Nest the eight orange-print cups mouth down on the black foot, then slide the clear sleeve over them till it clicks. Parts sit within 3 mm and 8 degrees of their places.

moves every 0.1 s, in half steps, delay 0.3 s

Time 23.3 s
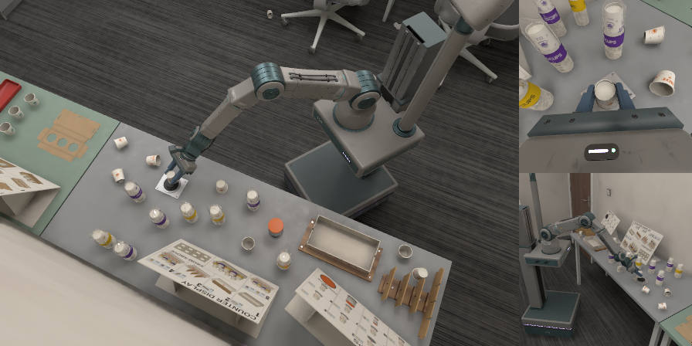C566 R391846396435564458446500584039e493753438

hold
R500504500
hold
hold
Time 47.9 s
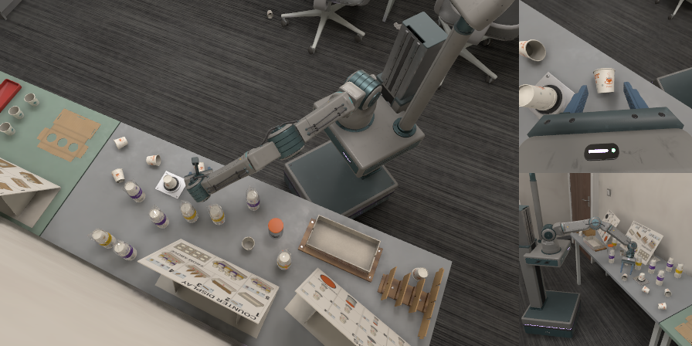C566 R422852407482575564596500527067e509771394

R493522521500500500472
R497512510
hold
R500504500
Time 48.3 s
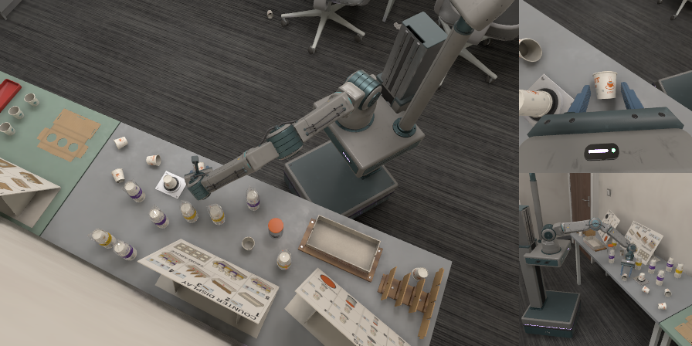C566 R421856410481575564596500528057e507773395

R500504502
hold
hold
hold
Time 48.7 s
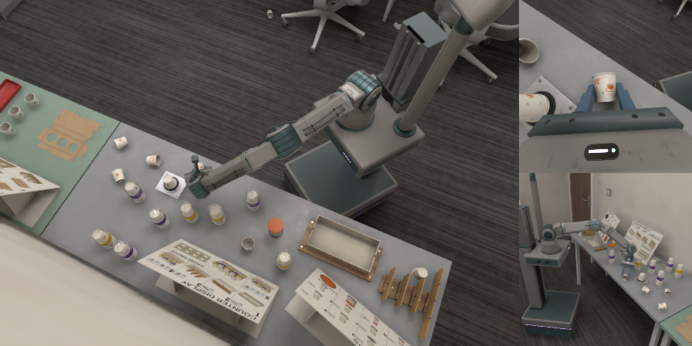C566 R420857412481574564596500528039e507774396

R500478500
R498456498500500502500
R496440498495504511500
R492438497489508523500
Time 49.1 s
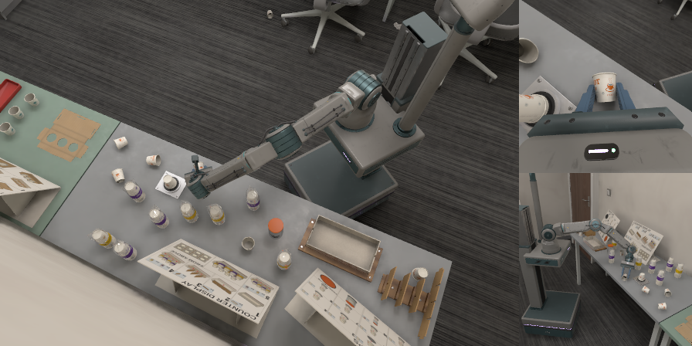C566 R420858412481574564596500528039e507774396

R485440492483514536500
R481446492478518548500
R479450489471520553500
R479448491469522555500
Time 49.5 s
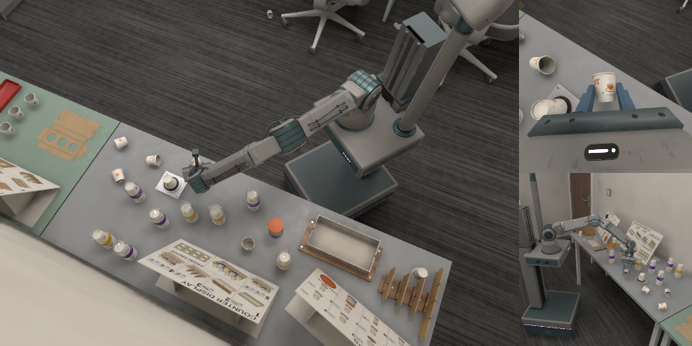C566 R419845411475575561596512524039e510765395

R479448491467522552500e547466476
R477452489464520550500e545474475
R473456489460518549500e536478484
R469462488456518545500e525484491
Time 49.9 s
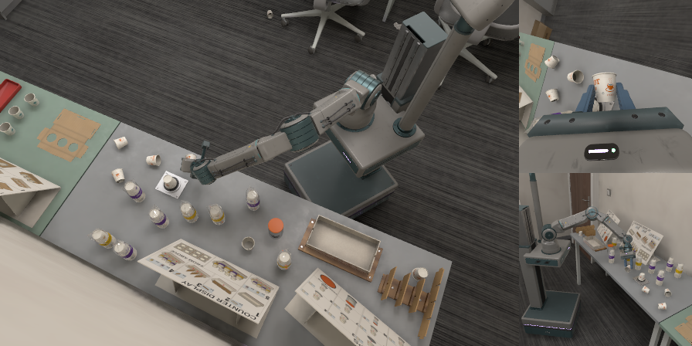C566 R414833409452573549584555500039e521752390

R466472484453516540500e512488498
R460478483449516536500
R456490480446514532500
R454498480442512527500
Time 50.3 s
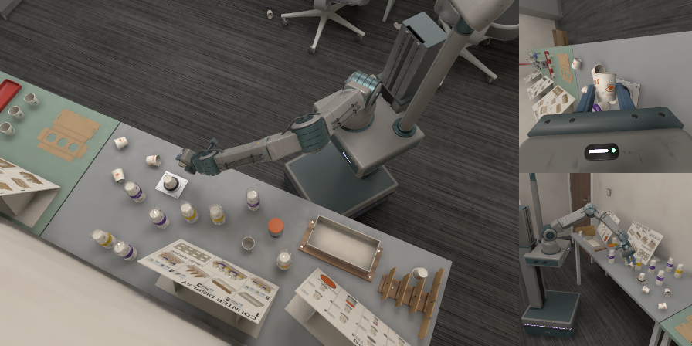C566 R408825406434567534560574469039e526748388

R458506479439512521500
R462512479438510516500
R466522480436508512500
R470528480437508508500
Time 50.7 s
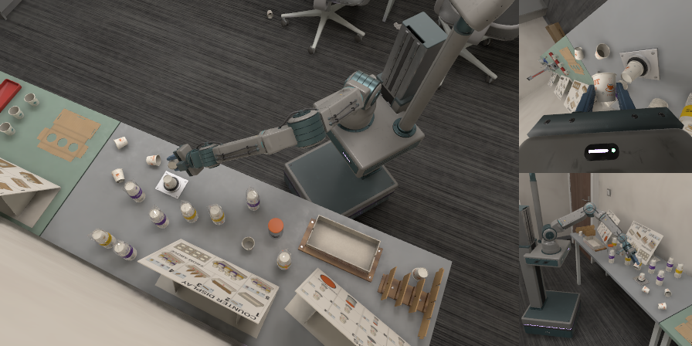C566 R399824402424563514541564435039e521746394

R476528481439506503500
R480526481444504499500
R484522486452504498500
R488518486460502497500
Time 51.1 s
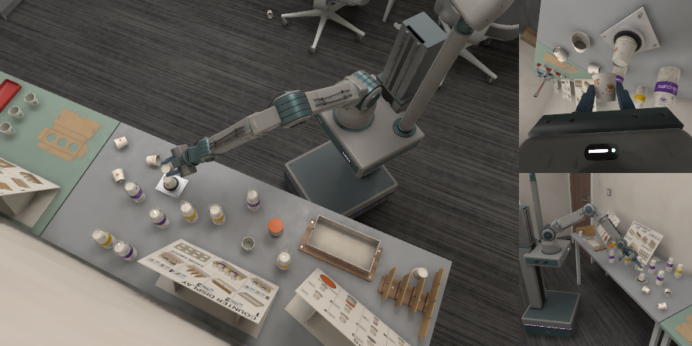C566 R392830398420559492532531411039e509742412

R494514487472500499500
R495508493482498500500
R499504496492498499500
hold
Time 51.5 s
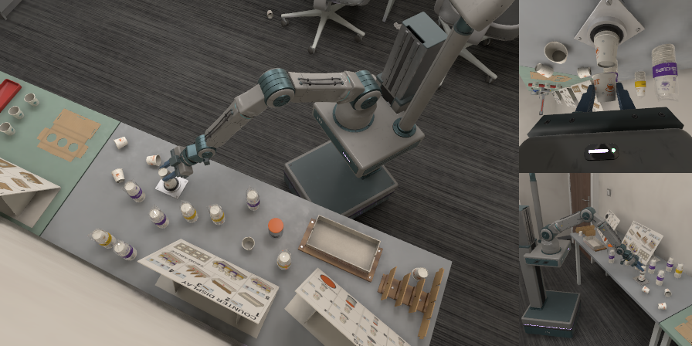C566 R390833396420556478530505405039e501743426

hold
hold
hold
hold
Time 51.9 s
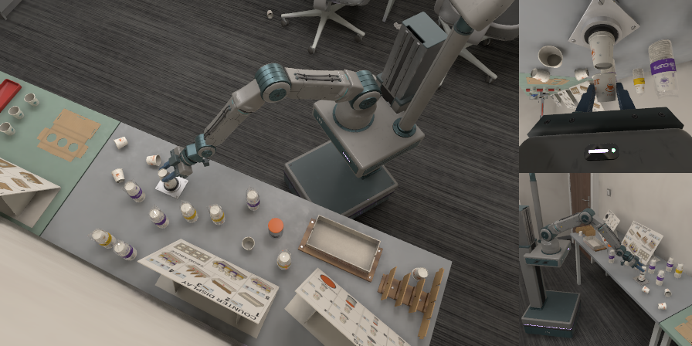C566 R389834396420555475530500405039e498744432

R502514502
R504530502
R502540502
R502540500
R500540500
R502540500
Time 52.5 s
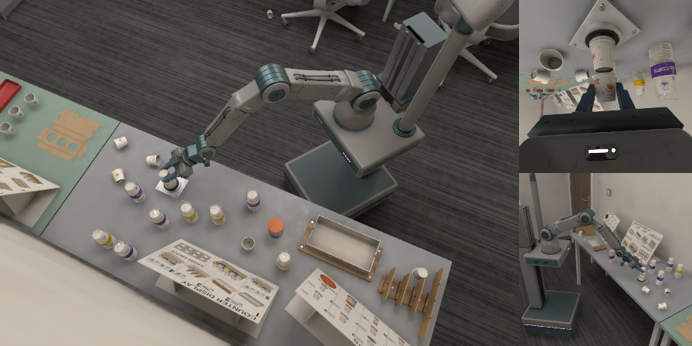C566 R390837396420555475530500405039e498746432

R500534500
R500526500500500500528
R500516500
hold
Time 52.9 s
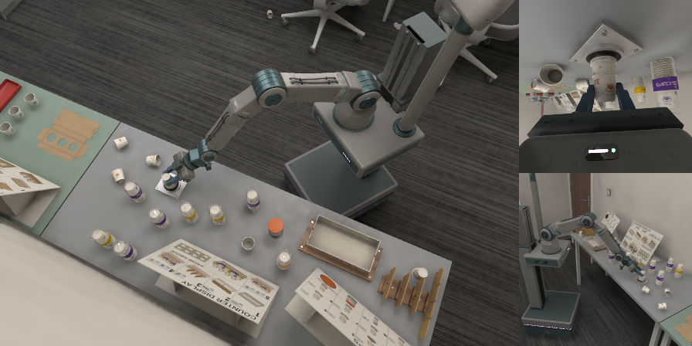C566 R390846396420555475530500405040e494753432

hold
hold
R500500500
hold
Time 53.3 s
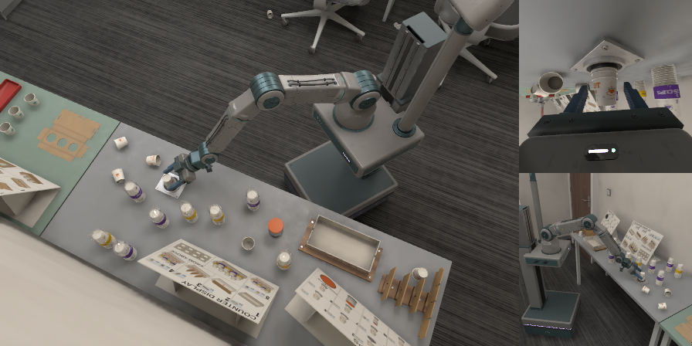C566 R390849396420555475530500405067e494754431

hold
R500480500
R502456500
R510436497
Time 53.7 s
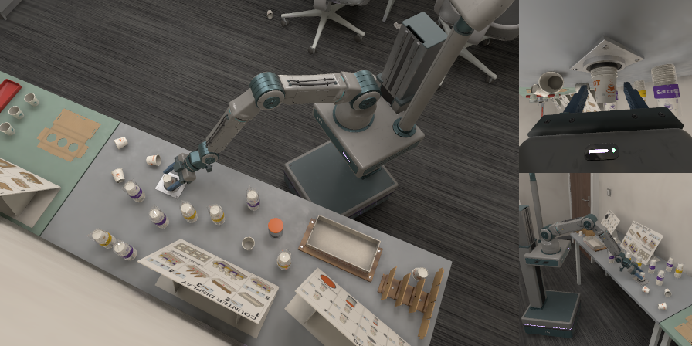C566 R390849396420555475530500405067e494754431

R523430491498496500500
R547432480498492498500
R574436473497490496500
R595438463497488496500
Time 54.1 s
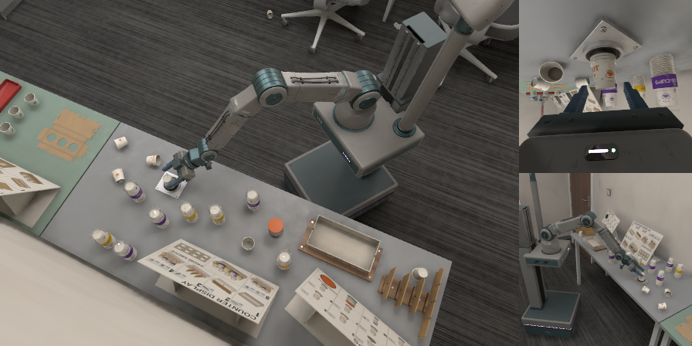C566 R391840395420555475531500405067e498745432

R606436459496484498500
R610436457495484495500
R610438459493486493500
R614446458489490491500
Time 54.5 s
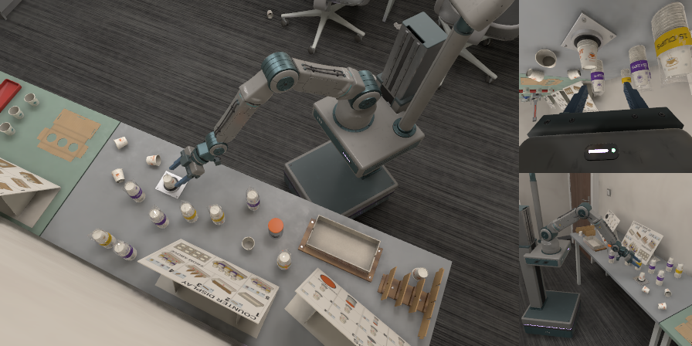C566 R407826389424556467538497407067e509728436

R618454456485496488500
R621466454482502484500
R625476453478508479500
R624488455475514473500
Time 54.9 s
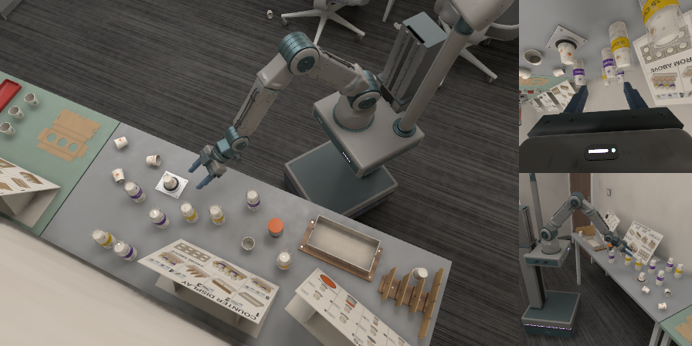C566 R431814380430557457545489411067e523715439

R626496455474518469500
R626502455474520467500
R626504455474522467500
R626504455474522467500
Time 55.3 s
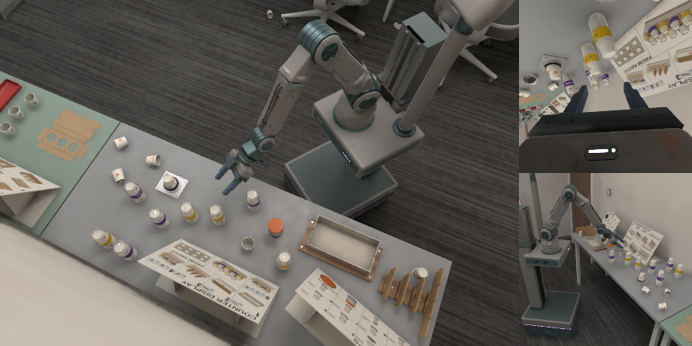C566 R457810371436560452535468412067e536706438

R626502455474524467500
R624502455476524467500
R626502455476524467500
R626502455476524465500
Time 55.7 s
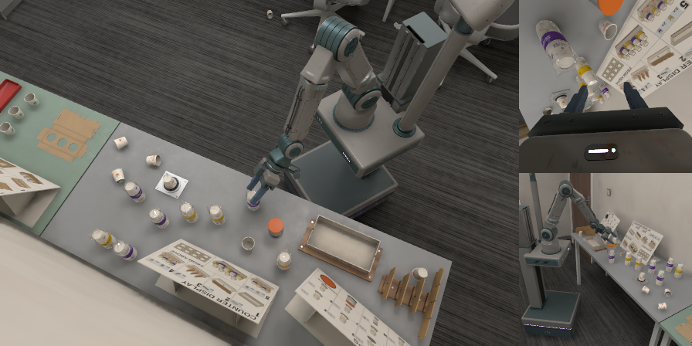C566 R483810361443565450511446417067e547702436

R624502457478524465500
R624502455480526465500
R626504455480526465500e518500482
R626502455480526465500
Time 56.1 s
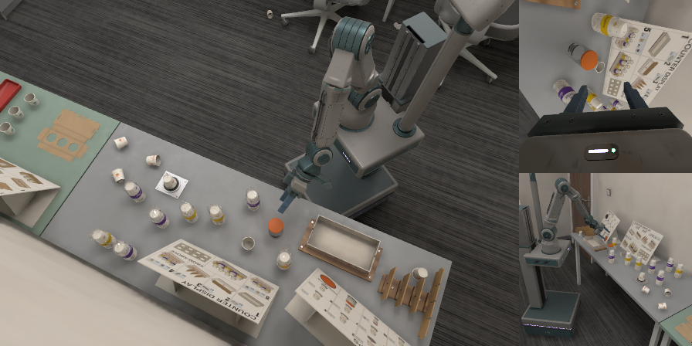C566 R510811351450569447482432429067e555700433

R624502457480526465500
R626502455480526465500
R626502455482526464500
R626502455482526464500
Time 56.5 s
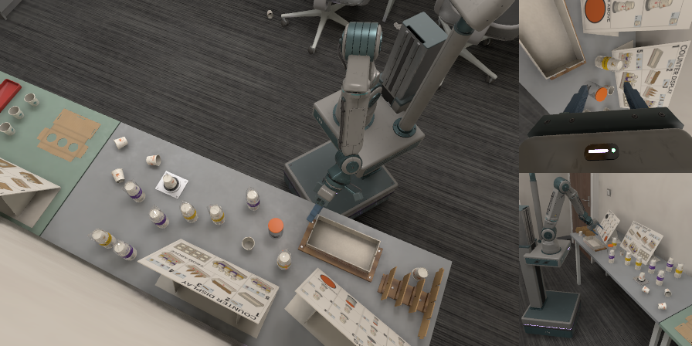C566 R533811343457572446456431443067e558700430

R626500455484528464500
R626502455484528464500
R624502457484528464500
R624504457484526464500
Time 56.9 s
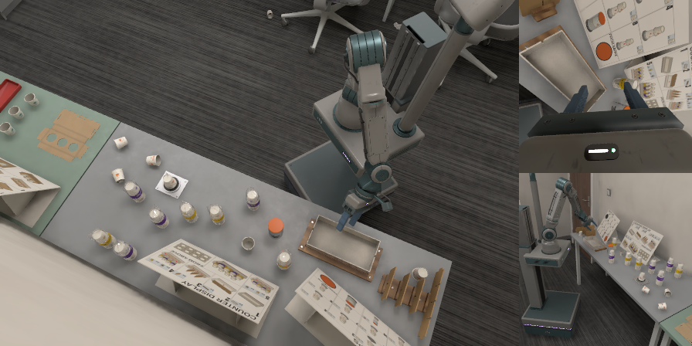C566 R559812333465575443429439464067e561702422

R624510457486526464500
R620526458484524466500
R616544460484522468500e525556414
R607564465482518470500e527568409
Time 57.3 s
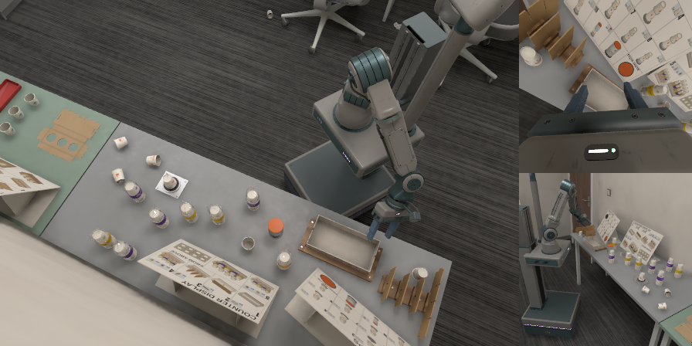C566 R589812323474576441409461489067e565709407

R594580471479514471500e531578411
R579590478479510477500
R567590482480506481500
R552580486484504486500
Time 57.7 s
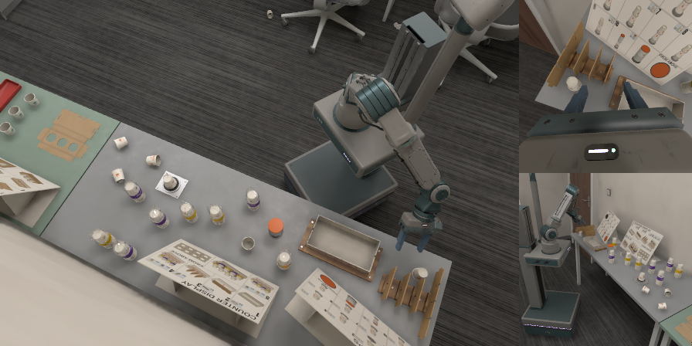C566 R613823315482574435402483507067e571723388

R539564491487502488500
R527544493491500493500
R517528496495500495500
R508512499
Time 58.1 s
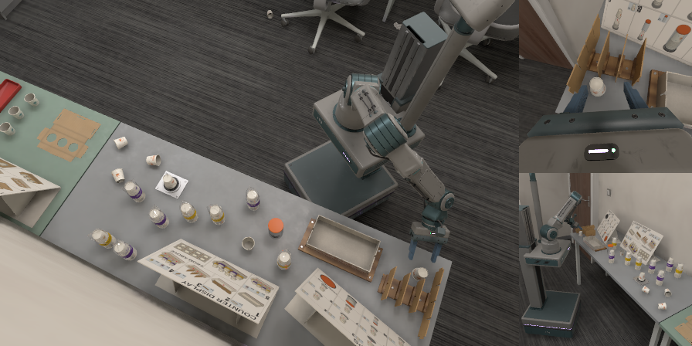C566 R625839311487568427401495513067e576736377

hold
hold
hold
hold
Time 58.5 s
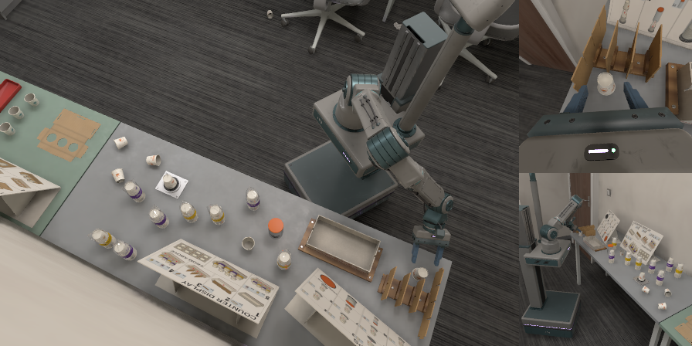C566 R629846310489565425401500514067e579743373

hold
R500500502
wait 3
R497510490
R497522477
R496530469
R496532467
